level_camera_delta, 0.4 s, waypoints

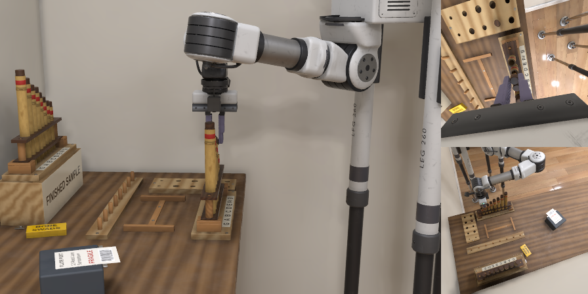R -15 375 1600, 0 100 0, 100 0 -6, 17. Base. Camera 1308, 0 24 97, 100 1 0

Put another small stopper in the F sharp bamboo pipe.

R500506500500500500496 B500500500
